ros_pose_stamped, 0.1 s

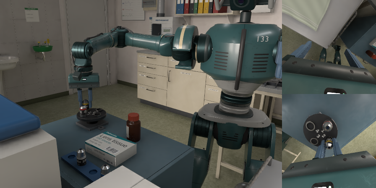R 321 -535 72, 0 -1 -100, 56 -83 1, 23. L 484 133 284, 0 0 -100, 0 -100 0, 110. Base. Camera 1029 -10 381, -88 -36 -30, -38 92 0
right_pose: {position: {x: 0.3205, y: -0.5348, z: 0.0724}, orientation: {x: 0.957, y: 0.291, z: 0.001, w: 0.004}}
right_gripper: {position: 0.0232}
left_pose: {position: {x: 0.4839, y: 0.1332, z: 0.2841}, orientation: {x: -1.000, y: 0.000, z: 0.000, w: 0.000}}
left_gripper: {position: 0.1100}
base: {forward: 0.0000, left: 0.0000, turn_left: 0.000}

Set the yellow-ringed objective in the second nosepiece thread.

right_pose: {position: {x: 0.3202, y: -0.5347, z: 0.0735}, orientation: {x: 0.999, y: 0.038, z: 0.005, w: 0.004}}
right_gripper: {position: 0.0184}
left_pose: {position: {x: 0.4837, y: 0.1333, z: 0.2843}, orientation: {x: -1.000, y: 0.000, z: 0.000, w: 0.000}}
base: {forward: -0.0001, left: 0.0000, turn_left: 0.000}
